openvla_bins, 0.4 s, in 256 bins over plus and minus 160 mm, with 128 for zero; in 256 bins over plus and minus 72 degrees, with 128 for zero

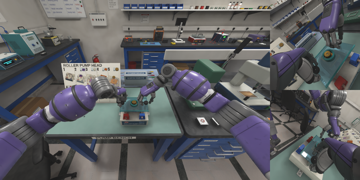R 69 76 551, 0 76 65, -99 9 -11, 31, tips 15 25 124, 23 72 125, 7 69 125, -10 40 66. L -78 76 549, 0 75 66, -33 62 -71, 29, tips 15 -24 124, 24 -69 125, 6 -68 125, -10 -40 65. Base. Head 0 41. Camera 546, 0 -75 -66

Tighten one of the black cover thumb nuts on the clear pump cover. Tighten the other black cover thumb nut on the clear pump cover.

128 127 128 128 90 95 53 128 129 128 128 123 128 128 124 128 128 128 128 128 127 127 129 91 95 47 128 126 128 128 132 128 128 130 128 128 128 128 128 128 128 128 128
